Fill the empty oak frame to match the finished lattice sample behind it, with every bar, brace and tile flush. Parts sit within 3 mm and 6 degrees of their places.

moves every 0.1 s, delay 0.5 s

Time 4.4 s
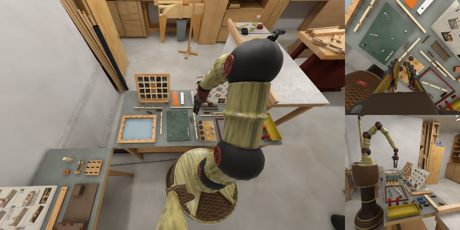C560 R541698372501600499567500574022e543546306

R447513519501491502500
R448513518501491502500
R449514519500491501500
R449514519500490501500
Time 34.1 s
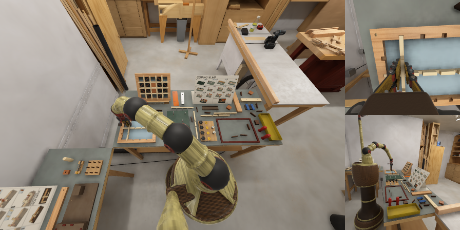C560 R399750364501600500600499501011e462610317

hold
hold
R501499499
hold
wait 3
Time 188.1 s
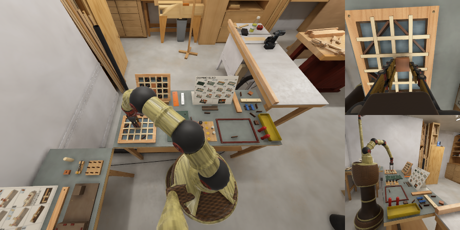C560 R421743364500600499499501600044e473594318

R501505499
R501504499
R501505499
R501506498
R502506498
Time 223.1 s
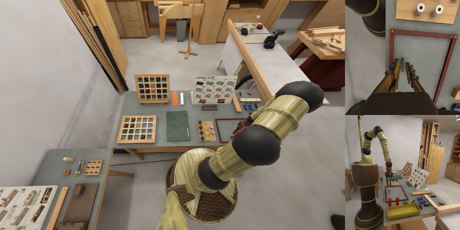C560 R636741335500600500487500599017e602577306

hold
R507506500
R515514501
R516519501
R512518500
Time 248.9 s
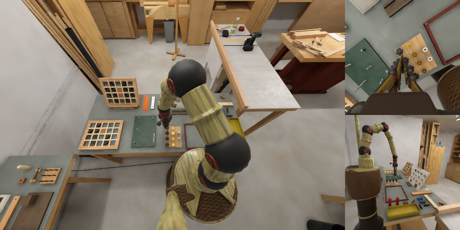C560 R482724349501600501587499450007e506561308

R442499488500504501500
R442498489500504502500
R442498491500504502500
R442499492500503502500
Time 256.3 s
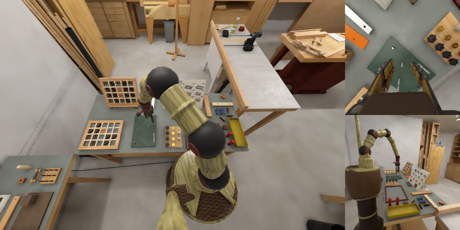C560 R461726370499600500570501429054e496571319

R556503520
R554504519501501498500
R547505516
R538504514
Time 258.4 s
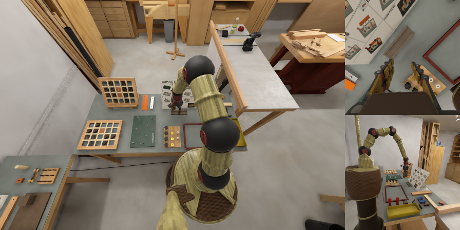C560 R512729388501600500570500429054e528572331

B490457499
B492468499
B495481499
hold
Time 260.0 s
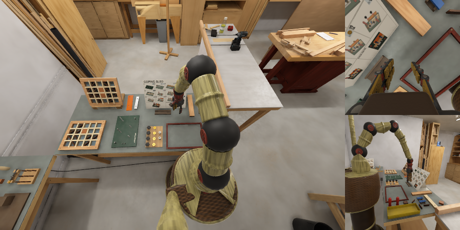C560 R517728393500600500570500429054e528572333

R548490534
R548492534
R547498534
R547503534
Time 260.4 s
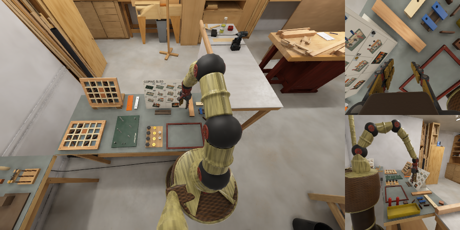C560 R535724407499600500570501429054e537574337

R546508533
R546509534501501499500
R546510533
R546510532
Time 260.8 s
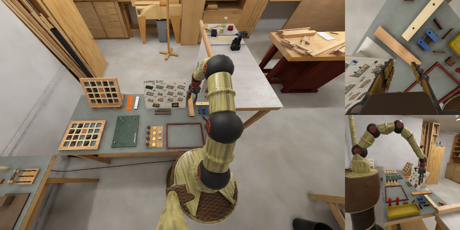C560 R551722419499600500570501429054e548579343

R545512532
R544515532
R543517531
R540517529
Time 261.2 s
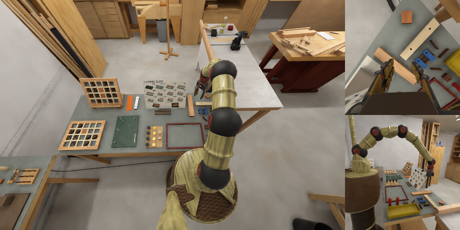C560 R570726432499600499569500428054e558592350

R534515526
R528513520
R519508514
R513505509
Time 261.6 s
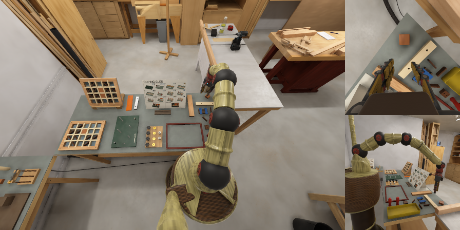C560 R590733447499600499569500428054e567611356

R506503504
R501504499
hold
hold
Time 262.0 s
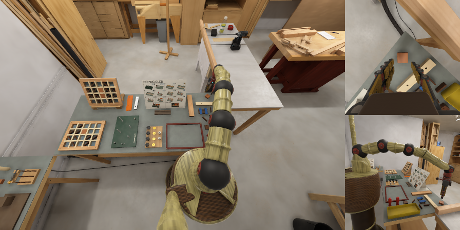C561 R601739455499600499569500428054e573631359

hold
hold
hold
hold
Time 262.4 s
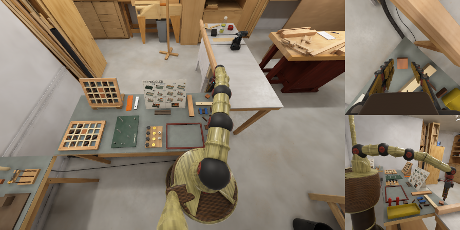C561 R602741456499600500569500428054e574638360

R498497496
R496497494
R496497494
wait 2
R499498496
hold
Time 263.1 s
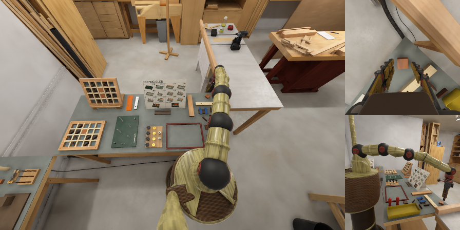C561 R602741456500600500569500428054e574636360

R498498496
R496504494500501500500
R493511492
R493516491
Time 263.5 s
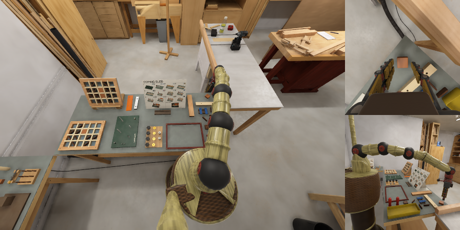C561 R602741456500600500569500428054e574635360

R494516494
R497515495
R498515496
R499510497
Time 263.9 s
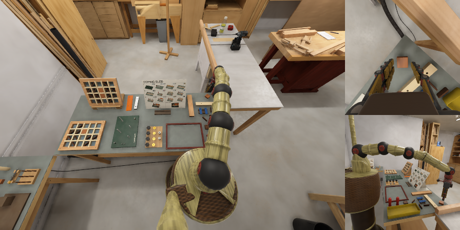C560 R601743455499600500569500427054e573635360

R499507497
R499502498
hold
hold
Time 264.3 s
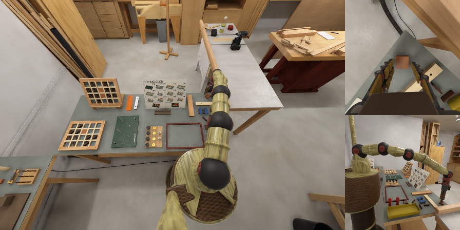C561 R600750454500600500569500427054e573639360

hold
R499497496500500500460
R499497496500500500460
R499497497500500500460
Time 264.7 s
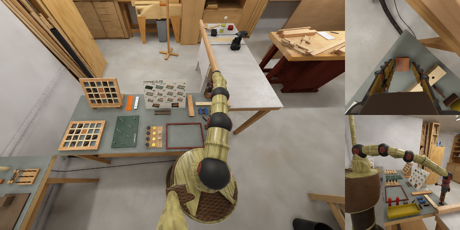C561 R599753454500600500569500427054e573642360

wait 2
R499497497500500500460
R499497497500500500460
R499498496501500500490
R498493496501500500490
R498485496500500500490
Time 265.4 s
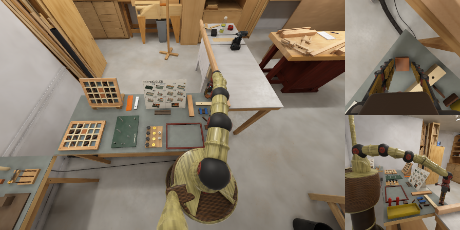C561 R600753454499600500569500427050e573643360

R497473497
R495461494500499500500
R487456488500496500500
R476458480500492500500
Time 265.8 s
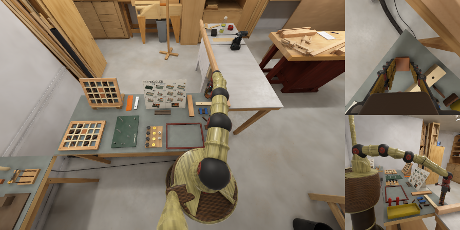C561 R600753454499600500569501427044e573641360

R465466472499489500500
R458471469499487500500
R455473468499486500500
R454475468499486500500
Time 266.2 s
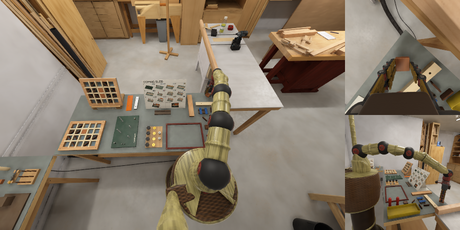C561 R597740452499600501570501429044e572625358

R454477468499486500500
R453479469499486500500
R452481469499485501500
R451483469499485501500
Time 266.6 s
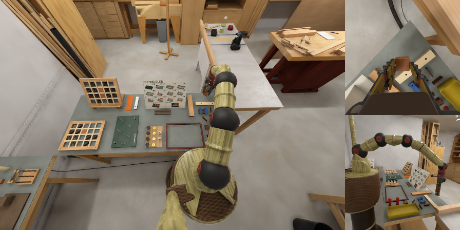C560 R582728441500600501581501442044e564601353

R450485470499485500500
R448488470499485500500
R447492470499485500500
R447496471499485501500
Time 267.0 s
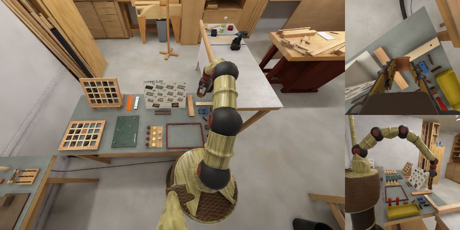C560 R567721430500600501590500456044e554585346

R448499472499485501500
R448500473500485501500
R447500473500485501500
R447500473500484501500
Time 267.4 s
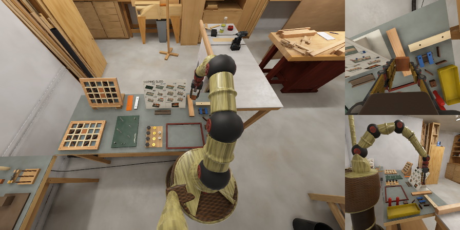C560 R547716419500600500597500476044e543575339

R447500474499484500500
R447500476500485500500
R446501477500485501500
R446501477500485501500
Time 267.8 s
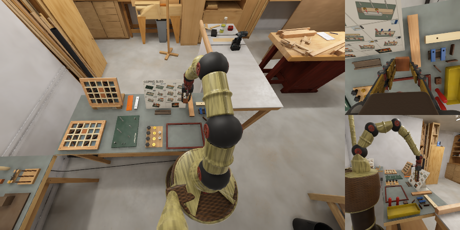C560 R523716407500600501600500500044e533570334

R447501478499485501500
R447501479500485501500
R447503480500485501500
R448504481500485501500
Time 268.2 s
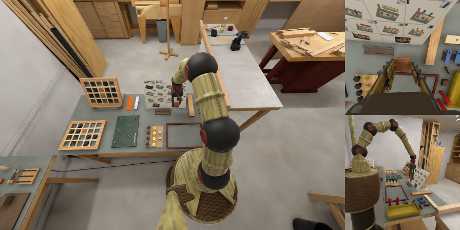C560 R505717399501600501598499519044e521569329

R451504483500487501500
R459504485500489501500
R468503489500491501500
R478502492500493501500
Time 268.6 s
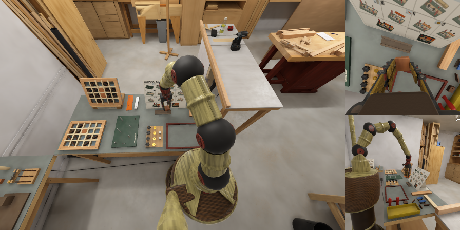C560 R480718389501600500591499541044e510570326

R486501495500496501500
R494499497500498501500
hold
Re495502508
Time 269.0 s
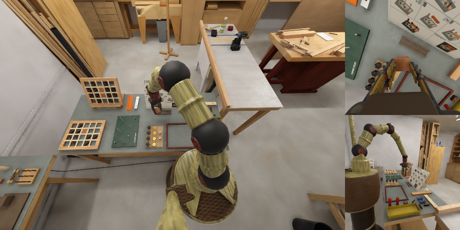C560 R464720384501600500584499554044e501573324

hold
hold
hold
B501504500
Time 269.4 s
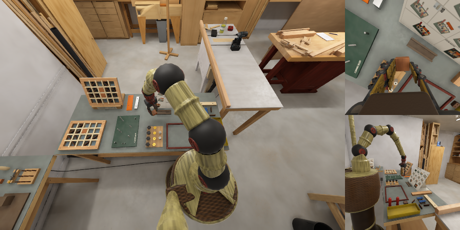C560 R459721383500600500581500559044e498573323

B503514500
B506528499
B508540499
R496500499500500499500 B510550499
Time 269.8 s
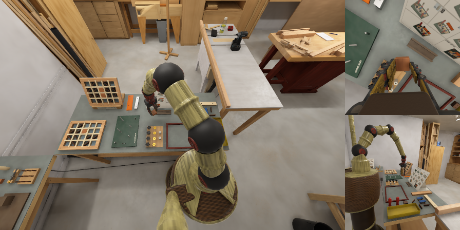C560 R459721383500600500581500559044e498573324

B512558500
B514565499
B515568499
B514568499
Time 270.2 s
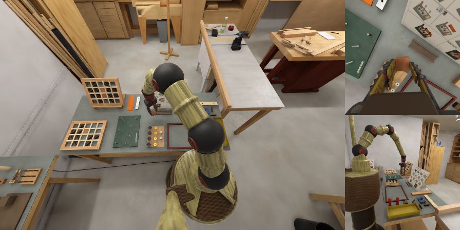C560 R457721383499600500581501559044e492574324

B513565500
B512560500
B511552500
B509542499
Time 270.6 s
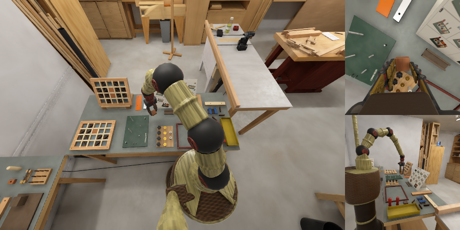C560 R458721383500600500581500559044e497573324

B507530499
B504517500
hold
hold
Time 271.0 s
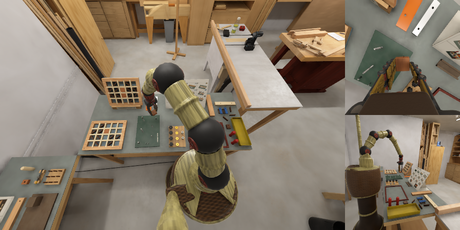C560 R460721383500600500581500559044e500573324

hold
hold
hold
hold
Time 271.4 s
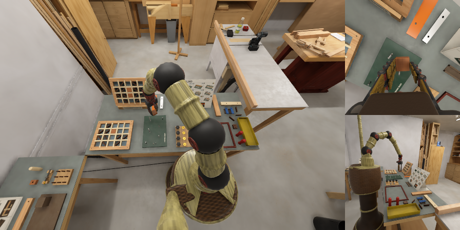C560 R461721383500600500581500559044e501572323

hold
hold
hold
hold
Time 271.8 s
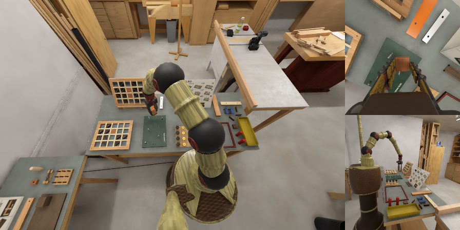C560 R458721383500600500581500559044e497573324

R493498495500498500500
R482497490500495500500
R470496483500491500500
R462496478500488500500
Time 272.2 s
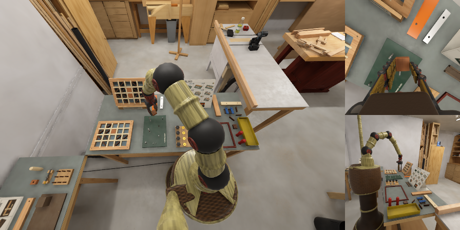C560 R459721383500600500581500559044e498573324

R455497474500486500500
R450498473500485501500
R448499472500485501500
R448501471500484501500
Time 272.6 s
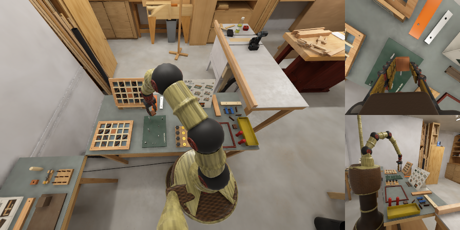C560 R454721380500600500578500562044e494573321

R448502471500484501500
R448502471500484501500
R448502472500485501500
R449505471500485501500
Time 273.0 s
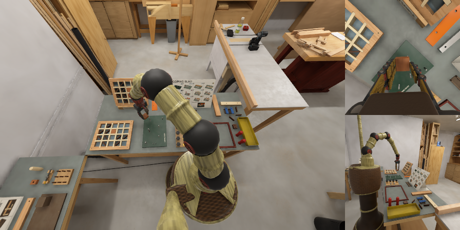C560 R435721371500600500564500577044e484576316

R450511471500485501500
R450515473500484501500
R452519473500485501500
R452520474500486501500
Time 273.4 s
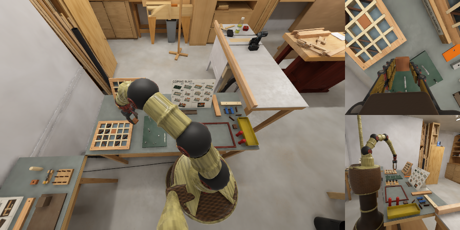C560 R414722360501600500546499589044e473581310

R454520474500486501500
R455519475500486501500
R462517478500488501500
R469514482500491501500
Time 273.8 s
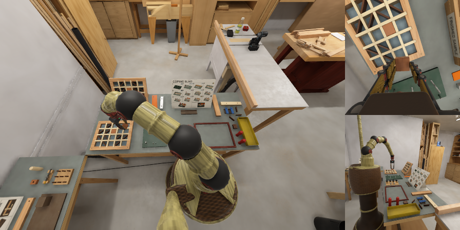C560 R393728349501600500526500597044e461593305

R478509487500493502500
R486506491500495501500
R493503495
R499503498
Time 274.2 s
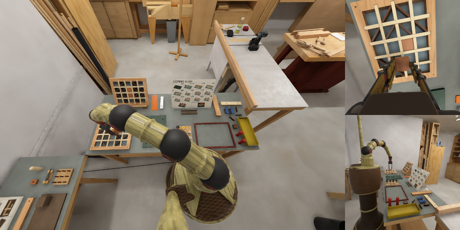C560 R374736339501600500507500600044e451608300

R501502500500500501500
hold
hold
hold
